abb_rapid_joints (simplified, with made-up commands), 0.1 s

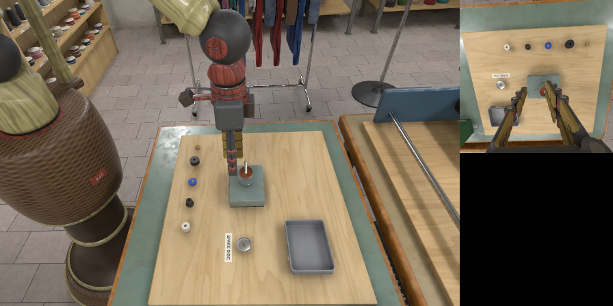R joints -6 21 25 83 -1 51 -18, 652 64 153, 0 -1 -100, -42 91 -1, 44. Torso joints 258. Camera 864 -331 623, -34 62 -71, 90 43 -6
MoveAbsJ [-6.0,21.4,25.0,82.6,-0.8,50.8,-18.2], v10, fine, tool0;
g_MoveTo 43.5;
Set_torso [257.9];

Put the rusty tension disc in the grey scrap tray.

MoveAbsJ [-8.3,23.6,24.0,79.9,-0.3,52.2,-16.2], v300, fine, tool0;
